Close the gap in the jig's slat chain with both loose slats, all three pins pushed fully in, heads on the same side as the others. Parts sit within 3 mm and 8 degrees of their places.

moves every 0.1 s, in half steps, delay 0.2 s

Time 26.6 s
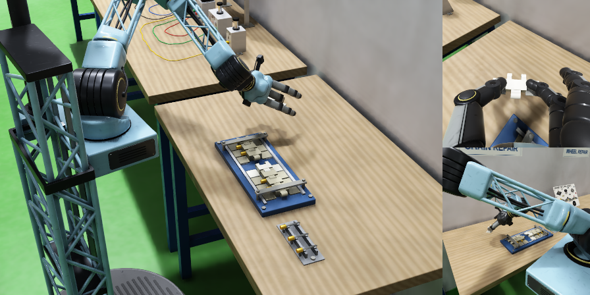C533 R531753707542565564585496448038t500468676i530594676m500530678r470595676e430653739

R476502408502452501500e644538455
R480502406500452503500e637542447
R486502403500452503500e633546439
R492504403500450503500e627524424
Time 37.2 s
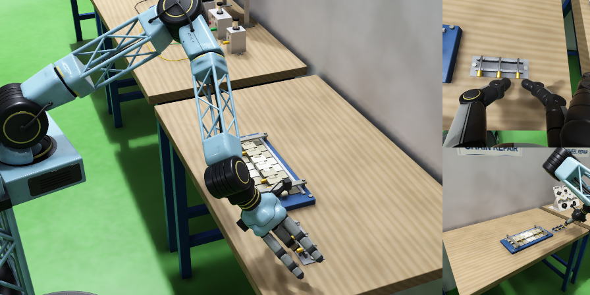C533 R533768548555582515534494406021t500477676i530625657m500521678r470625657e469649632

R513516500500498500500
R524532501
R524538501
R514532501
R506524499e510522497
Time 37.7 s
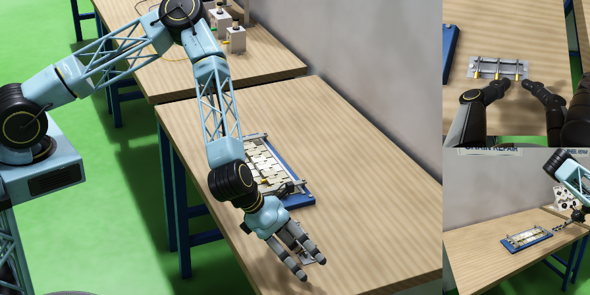C533 R536772548555582516535495407021t500477676i530625657m500521678r470625657e470652631

R503518500e507518501
R500510500
hold
hold
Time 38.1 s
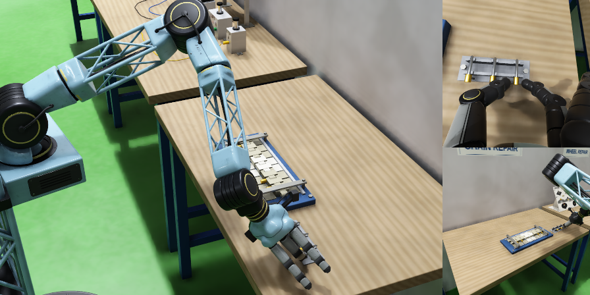C533 R538777548555582516535495407021t500477676i530625657m500521678r470625657e472657630

hold
Rt500501500m500498500
Rt500504500m500495500
hold
Rt500504500m500495500
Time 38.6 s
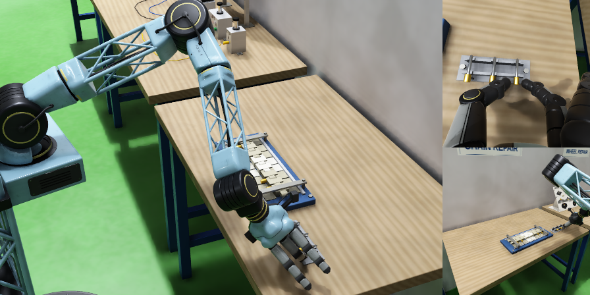C533 R538778548555582516535494407019t500477676i530625657m500520678r470625657e472657630

Rt500504500m500495500
Rt500504500
Rt500499500m500499499
Rt500507497i500498502m500487494r500497503
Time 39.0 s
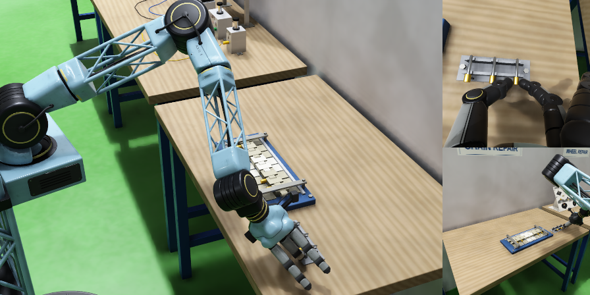C533 R538778548555582516535494407010t500482676i530625657m500515678r470625657e472657630

Rt500515494i500494505m500475488r500493506
Rt500518492i500491508m500472486r500493506
Rt500518492i500492507m500473486r500492506
Ri500492506r500492506
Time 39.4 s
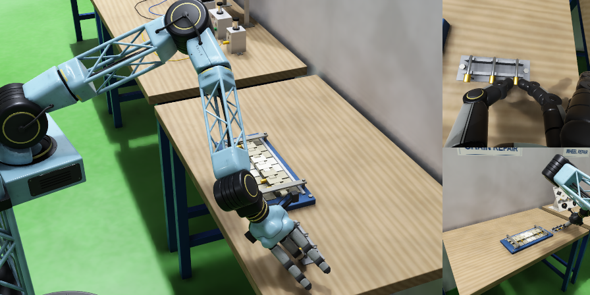C533 R538778548555582516535494407006t500483675i530621660m500512677r470620661e472657630

Rt500517493i500492506m500474487r500492506
R499494502t500516493i500494504r500492505
R499470504r500492505
R495442509m500475488r500492505e479460511
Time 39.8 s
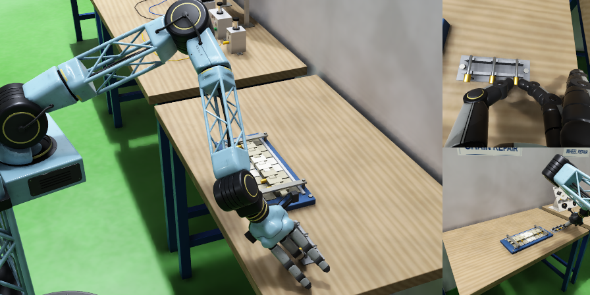C533 R538778548555582516535494407005t500484675i530609669m500512677r470611668e472657630

R486426527i500502499r500492505e465446529
R478426551e452438546
R467446578500500503500t500515493r500497501e444444565
R458472594e442456574
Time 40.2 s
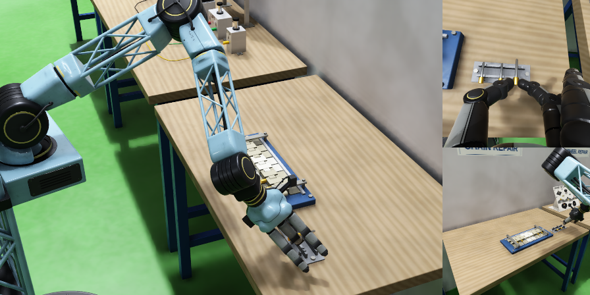C533 R536765552555582516535494407005t500484675i530605672m500513677r470602674e468649633

R456490602m500476488r500499500e441466576
R456498602500498503500r500497501e438470576
R456500602r500496502e435474574
R456500602499498504500e432474571
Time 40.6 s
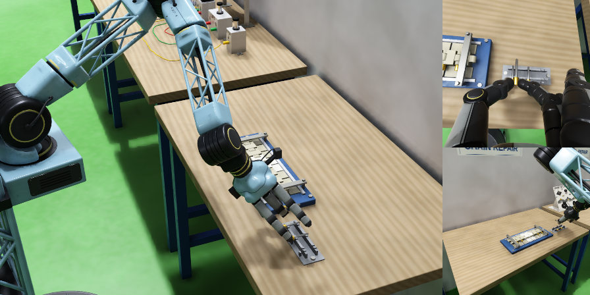C533 R527760572555582516535495407005t500484675i530607671m500513677r470599674e455639649

R455500604e426474569
R455500604e423474564
R454502601500500503500e419476561
R456500600499500504500e417476557
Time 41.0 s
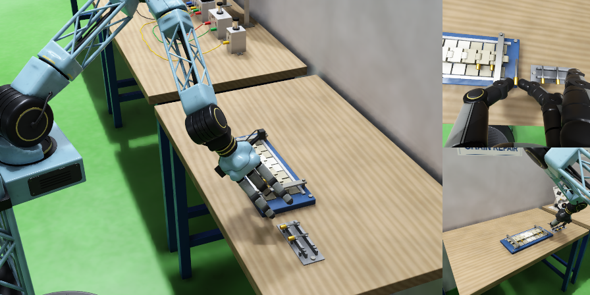C533 R518760595553583516536495407005t500484675i530607671m500513677r470596676e440633664

R454502601e416478553
R456504602e414482549
R456512600500500503500e418490547
R458522597
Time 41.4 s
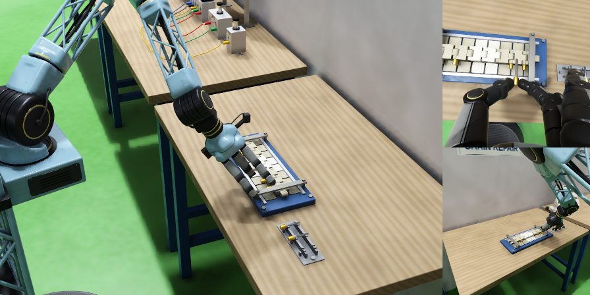C533 R508760617552584515536495407005t500484675i530607671m500513677r470595676e423628677

R463538583499498502500
R471548566
R481546544
R489534524
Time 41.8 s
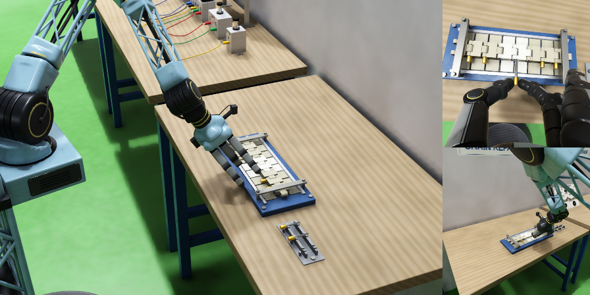C533 R500766636551585515536494407005t500484675i530607671m500513677r470595676e407629687

R494520508502500501500
hold
hold
hold
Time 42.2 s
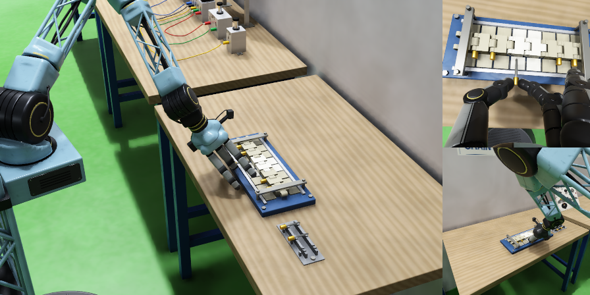C533 R498772640550585515536495407005t500484675i530607671m500513677r470595676e405635693

hold
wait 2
R500502510500502500500
R501504518
R501504521499502502500
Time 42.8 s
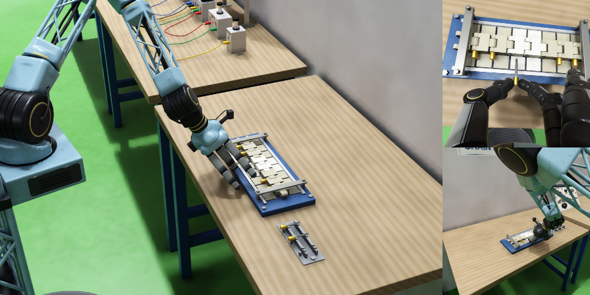C533 R498772640550585515536495407005t500484675i530607671m500513677r470595676e405635693

R501504518499502502500
R500502513499502502500
R499502507
R503500502
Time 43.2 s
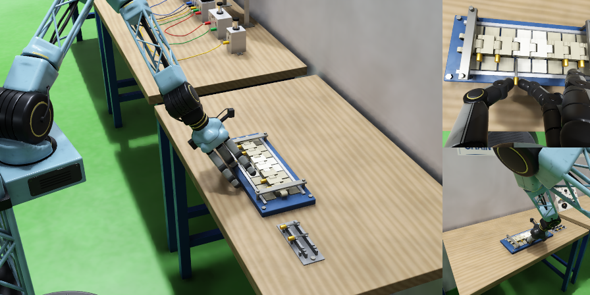C533 R498773645550586514535495406005t500484675i530607671m500513677r470595676e403634694

R504500501
R504500501
R504500501
R506498502500500503500
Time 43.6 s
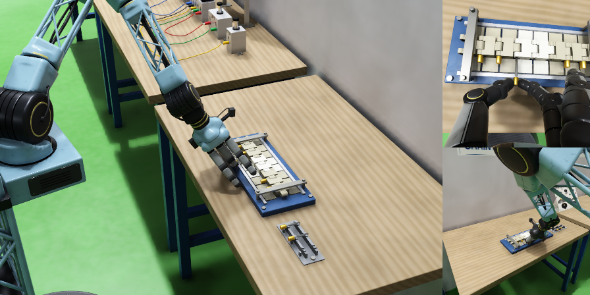C533 R499773645549586513534495406005t500484675i530607671m500513677r470595676e403634694

R508498503
R509498505498500503500
R509498505498500503500
R508498503
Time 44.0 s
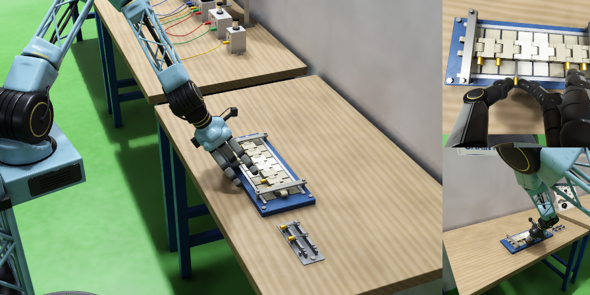C533 R500773646548587513534495406005t500484675i530607671m500513677r470595676e404633692

R507498501
hold
hold
hold
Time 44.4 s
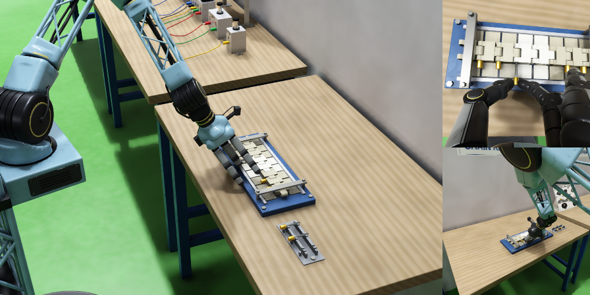C533 R502773647547587512534495406005t500484675i530607671m500513677r470595676e405632691

hold
Rt500512495m500481492r500499500
Rt500504499i500501500m500493498r500499500
Rt500499500m500501500r500501500
Rr500501500
Ri500500501m500500499
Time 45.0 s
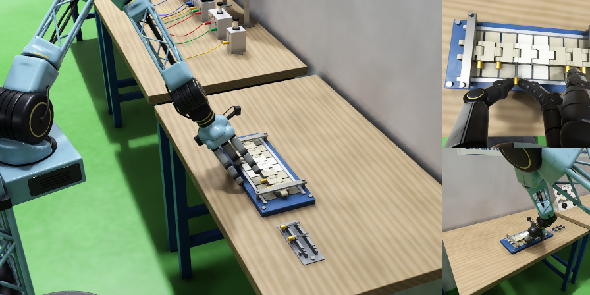C533 R502773646547587512534495406007t500483675i530606671m500514678r470594676e405632691

Rt500499499i500498501m500500499
Rt500497500i500499501m500502500
Rt500495500i500499500m500504500
Rt500496500i500504497r500502499
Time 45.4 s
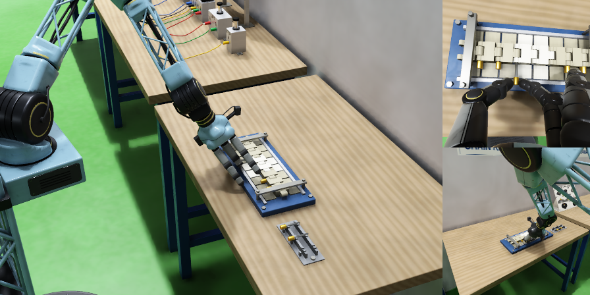C533 R502773646547587512534495406010t500482675i530605672m500515678r470596676e405632691

Rt500498500i500510493m500504500r500515492
Ri500514490r500521487
Rt500499501i500513490r500520487
R497498500i500511491r500513491
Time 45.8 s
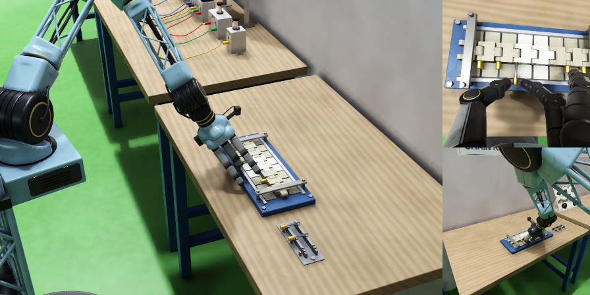C533 R502773646547587512534495406018t500478675i530610669m500520678r470604672e405632691

R486498495500502503500i500507494r500509492e492498501
R476498489500504503500r500505495e489494501
R473498482503512502500i500502498r500505496
R481500475505518504500r500503497
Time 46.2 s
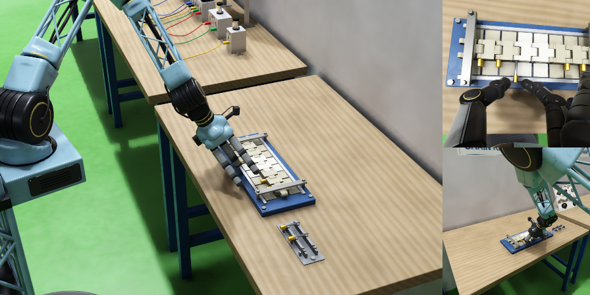C533 R500773646546588512533495406020t500477676i530623659m500521678r470620661e404632691

R495502471505520506500i500501499
R504502472505516506500r500505496
R506500482502510504500r500503497
hold
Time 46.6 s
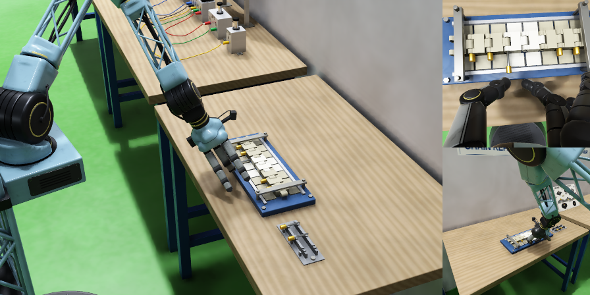C533 R497773640545589509521499402020t500477676i530624657m500521678r470618663e405629689

R500500500500500500500r500505496
Rr500503497
hold
Rr500505496
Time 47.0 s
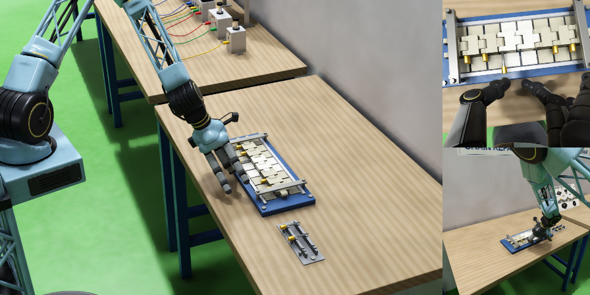C533 R497773639544589509519500402020t500477676i530624657m500521678r470619662e407627687

Rr500503497
hold
Rr500505496
R508498503r500507493
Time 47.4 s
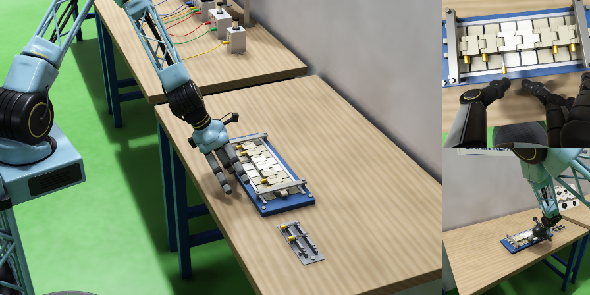C533 R497773639545589509519500402020t500477676i530624657m500521678r470618663e407628687

R516498505
R519498505r500505496
R518500506r500503497
R517500508
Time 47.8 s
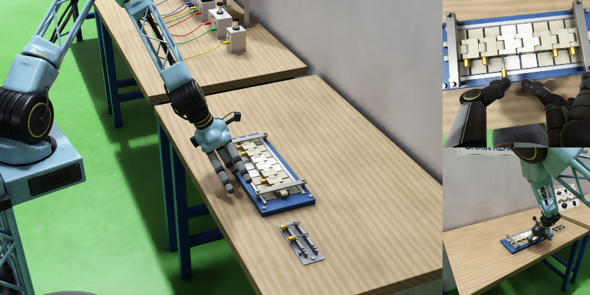C533 R500773640545589509519500402020t500477676i530624657m500521678r470620661e407627686

R518500509r500505496
R519500508r500505496
R519500505
R516500505r500503497
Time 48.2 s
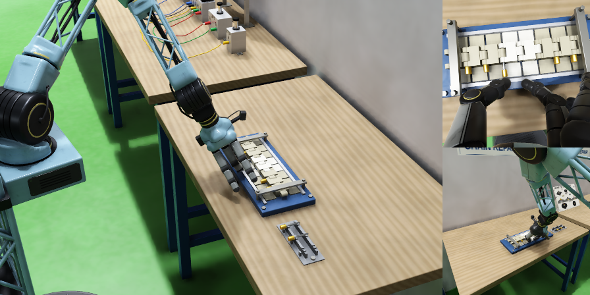C533 R503773641544589509519500402020t500477676i530624657m500521678r470620661e409628685

R512498504
R506498502
R502500501r500501499
hold
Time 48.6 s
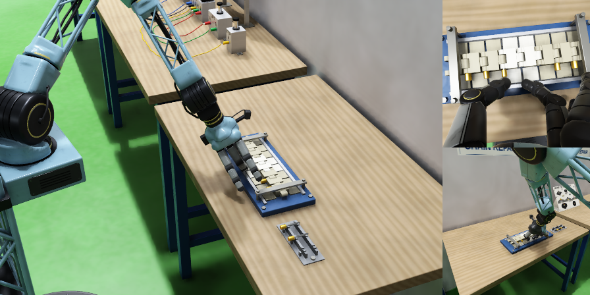C533 R507773642544589509519500402020t500477676i530624657m500521678r470624658e411628685

hold
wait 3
R491474488
R485450473
R498440448500498497500e491456463
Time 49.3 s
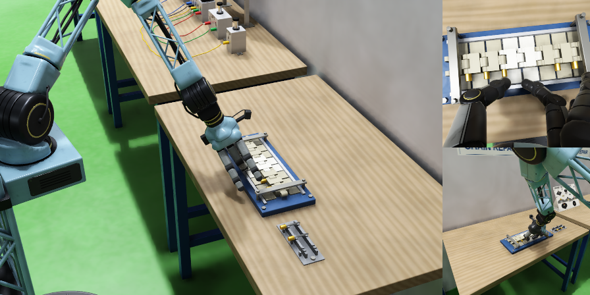C533 R507773642545589509519500402020t500477676i530624657m500521678r470624657e411628685

R518450425500496497500e517474462
R530468406498494496500e545492462
R533482392499494494500e565508465
R533494389501492493500e578522464
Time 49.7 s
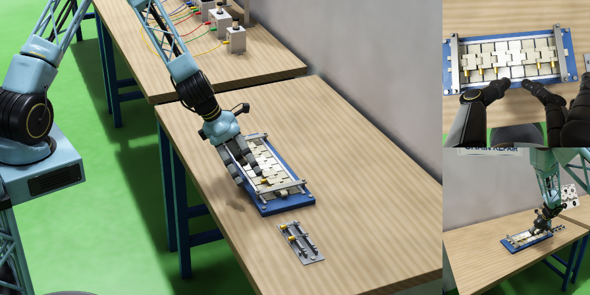C533 R506762632546588509521500402020t500477676i530624657m500521678r470624657e410620677

R533500392501492493500e582526460
R533500392499494492500e581526454
R533500392499492492500e582526447
R533500392501492493500e582528440
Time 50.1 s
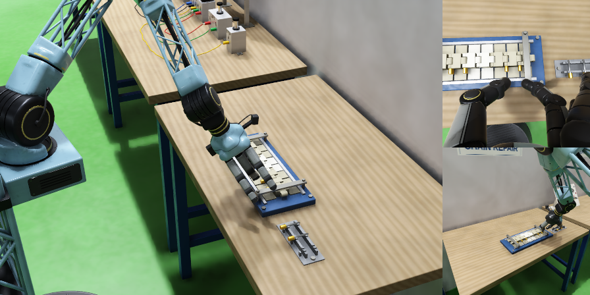C533 R513760609549586512526498404020t500477676i530624657m500521678r470625657e425623669

R533502389499494494500e579530434
R532502391499494494500e577530430
R532508393501494493500e575534426
R531518398501496493500e572540427
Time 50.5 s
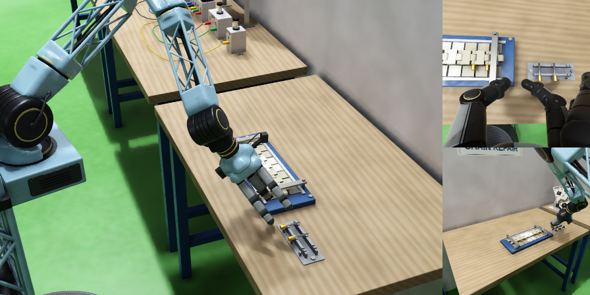C533 R521760586552584514532496405020t500477676i530624657m500521678r470625657e443629656

R527528407499496494500e566546432
R520532432
R513530457
R506518482
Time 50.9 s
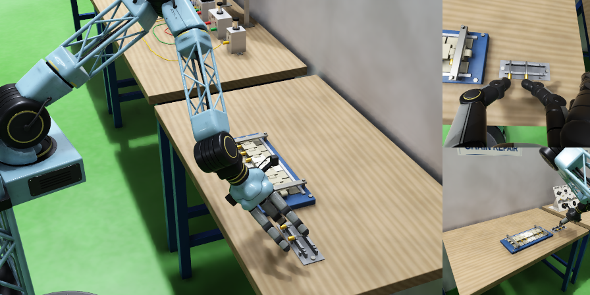C533 R527764564555582517535495407020t500477676i530624657m500521678r470625657e458638641

R501506496
hold
hold
hold
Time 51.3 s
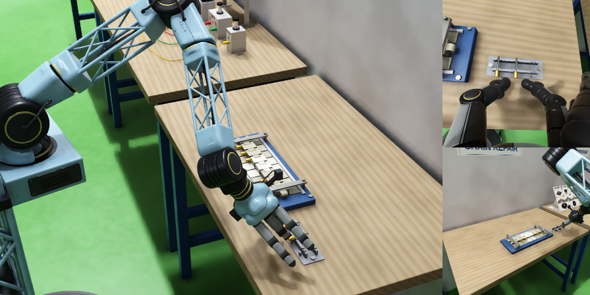C533 R529768558555582517536495407020t500477676i530624657m500521678r470625657e463642636

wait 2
R514518505
R525534510
R525538510
R516532505e515530504
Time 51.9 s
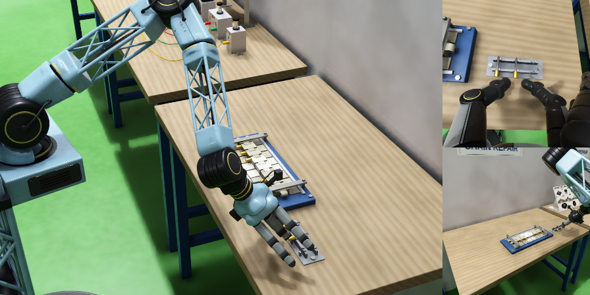C533 R530769559555582516535495407020t500477676i530624657m500521678r470625657e464643636

R506526502e512526504
R504520501
R500510500
hold
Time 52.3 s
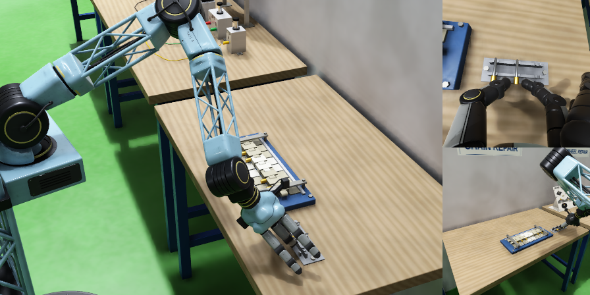C533 R534777560555582517536495407020t500477676i530624657m500521678r470625657e467649636

hold
R502500501
hold
R500500500
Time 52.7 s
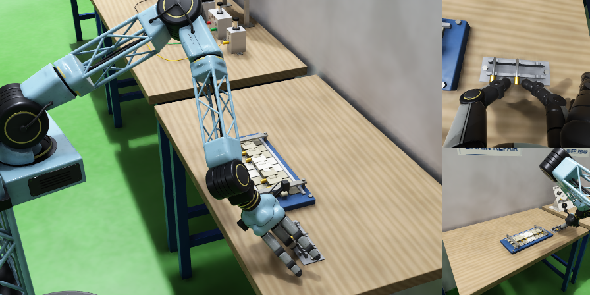C533 R534778560555582516535495407020t500477676i530624657m500521678r470625657e467650636

hold
hold
hold
R498498499
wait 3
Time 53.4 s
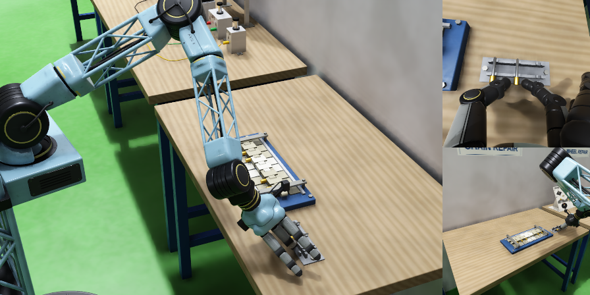C533 R534778560555582516535495407020t500477676i530624657m500521678r470625657e467650636

Rt500504500m500497500
Rt500505500m500496500
Rt500505500m500496500
Rt500505500m500496500
R500500500t500505500m500496500
Rt500502499m500497499
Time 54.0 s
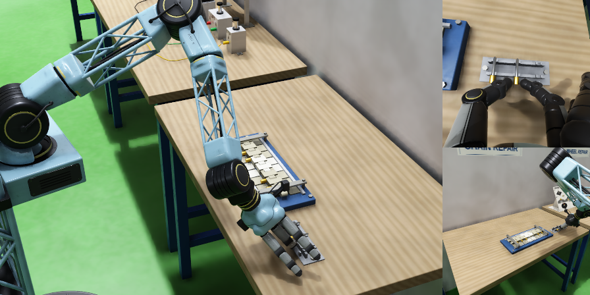C533 R534778560555582516535495407013t500481676i530624657m500517678r470625657e467650636

Rt500510496i500496504m500485494r500496504
Rt500517492i500493506m500474487r500493506
Rt500518492i500493506m500473487r500493506
Ri500492506r500492506
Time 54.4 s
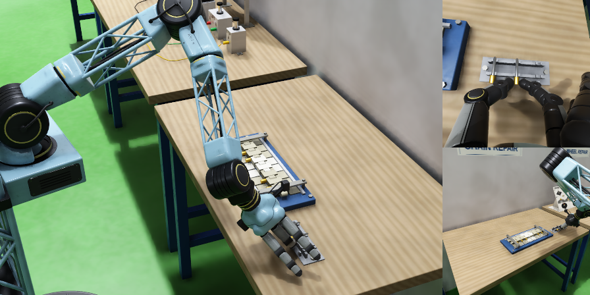C533 R534778560555582516535495407008t500484676i530624657m500515678r470624657e467650636

Rt500516493i500492506m500475488r500492506
Ri500492506r500492506
Rt500515493i500492505m500476489r500492505
R499484502i500492505r500492505
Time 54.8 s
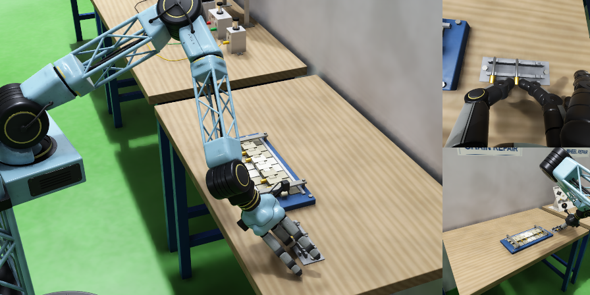C533 R534778560555582516535495407005t500485675i530614665m500514677r470615665e467650636

R498454503i500493504m500477489r500493504
R491430518i500492504r500492504e463446522
R481420541e445436541
R470436571500500503500i500494503r500494503e434436555
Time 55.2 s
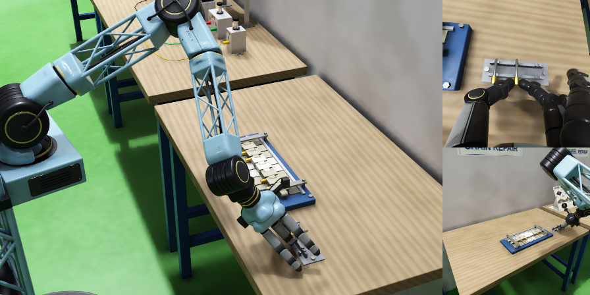C533 R534774560555582516536495407005t500485675i530605671m500514677r470605671e465646636

R460462591499500504500i500494503r500494503e431446566
R456484600e431460573
R453494606e429468572
R453498606499500504500e427470568
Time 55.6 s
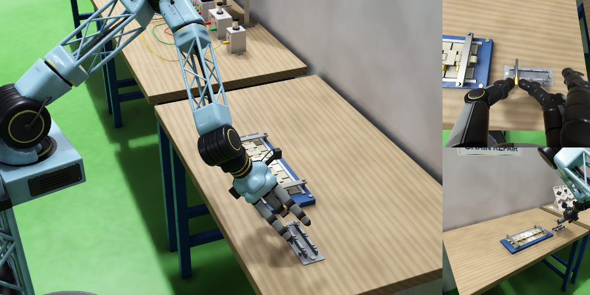C533 R528760573555582516535495407005t500485675i530597675m500514677r470598675e452634647

R455500604e425472564
R455502604499498504500e423474560
R453502603499498504500e419476556
R453506603e421480553
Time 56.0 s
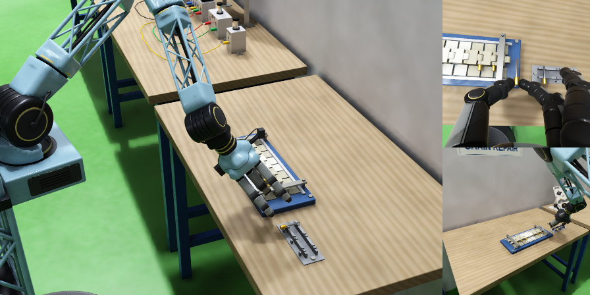C533 R518759596553583515535495406005t500485675i530595677m500514677r470595676e437627662

R455516604500500503500e427490552
R459530595500500503500e441506553
R466542580
R474548556
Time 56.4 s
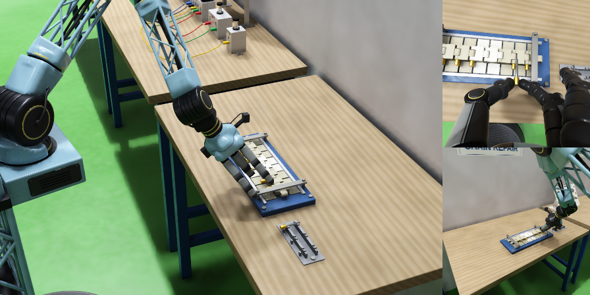C533 R508761618551585515535495407005t500485675i530595677m500514677r470595677e420623674

R484542533
R492528517
R498512506
hold
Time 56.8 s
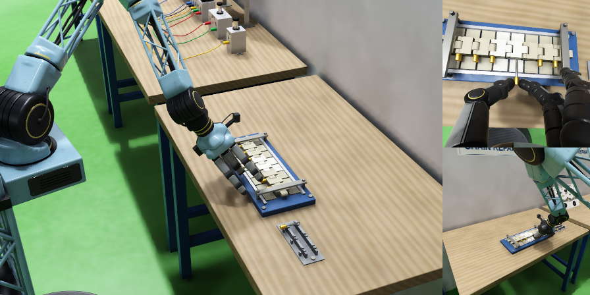C533 R502770631551585515535495407005t500485675i530595677m500514677r470595677e414629684

hold
hold
R500500500499500502500
hold
hold
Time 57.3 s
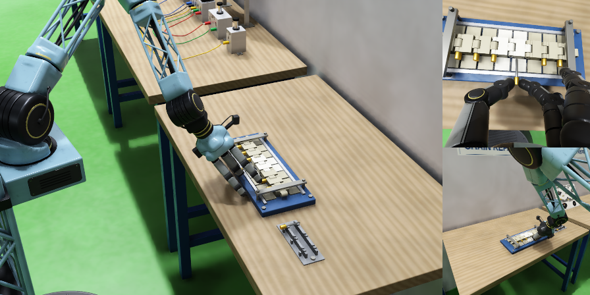C533 R502772632551585515536495407005t500485675i530595677m500514677r470595677e415631685

R497504510500502500500
R495508519499506502500
R495506519499506502500
R497504513
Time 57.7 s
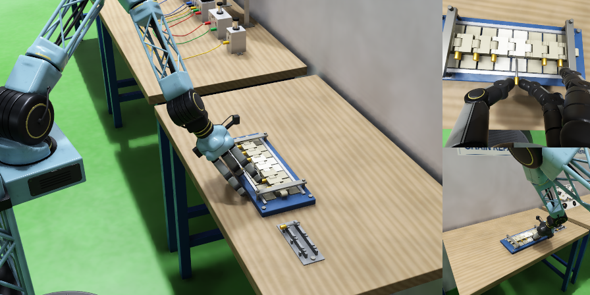C533 R502772633550585514535495407005t500485675i530595677m500514677r470595677e414631685

R501504506
R502502504
R503500502
R504498501499500502500
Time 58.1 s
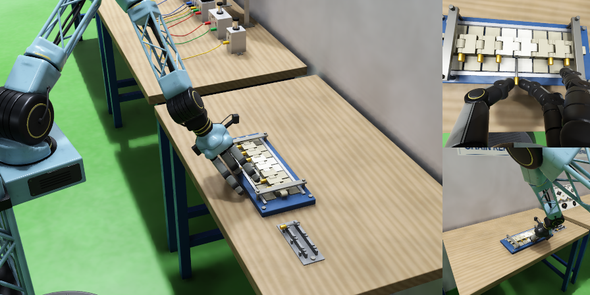C533 R501774636550586513533495406005t500485675i530595677m500514677r470595677e412631687

R506498502
R508498503500500503500
R510498503499500504500
R510498503
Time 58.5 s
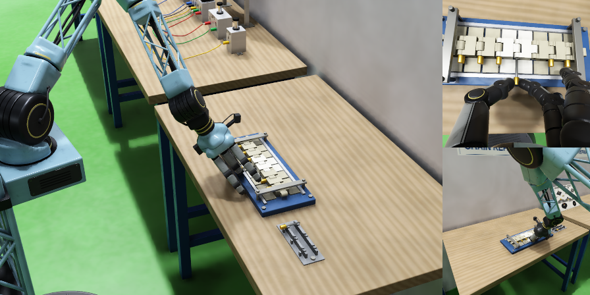C533 R502774637549586512533494406005t500485675i530595677m500514677r470595677e412630686

R508498503499500502500
R506498502
hold
hold
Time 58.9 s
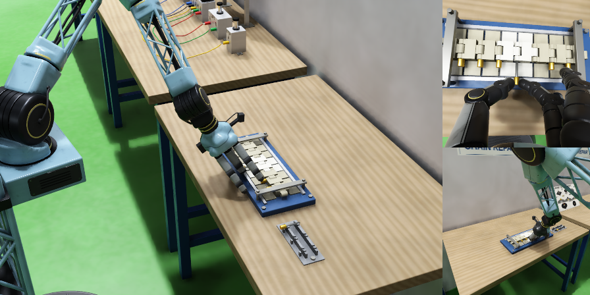C533 R504773637548587512533495406005t500485675i530595677m500514677r470595677e413629684

hold
Rt500511496m500482492
Rt500504499m500494498
Rt500499500m500501500
hold
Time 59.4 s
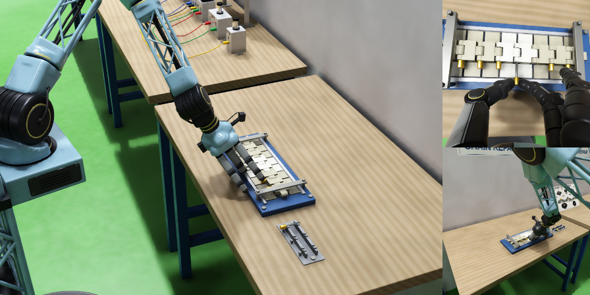C533 R505773637548587511533495406005t500485675i530595677m500514677r470595677e413629684

Rt500499500
Rm500500499
Rt500497500m500502500
Rt500495499m500504499
